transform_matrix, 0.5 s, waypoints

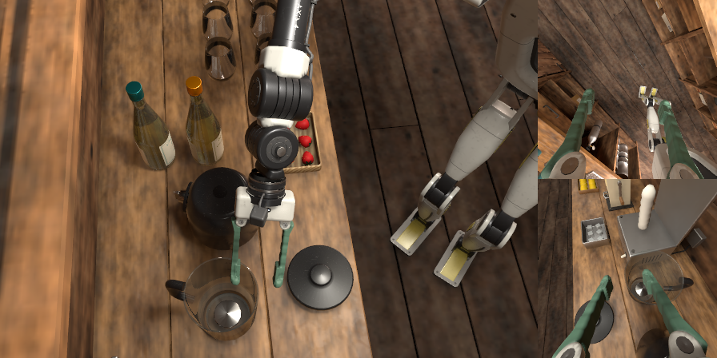R 788 -259 244, 61 36 -71, 60 -79 11, 60. L 471 440 433, 0 0 -100, 0 -100 0, 124. Camera 983 -73 1204, -34 -27 -90, -63 78 0
right matrix: 0.521 0.601 0.606 0.788 0.494 -0.791 0.360 -0.259 0.696 0.112 -0.709 0.244; gripper: 0.060
left matrix: 1.000 0.000 0.000 0.471 0.000 -1.000 0.000 0.440 0.000 0.000 -1.000 0.433; gripper: 0.124

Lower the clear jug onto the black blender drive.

right matrix: 0.520 0.602 0.606 0.803 0.501 -0.789 0.355 -0.248 0.692 0.119 -0.712 0.191
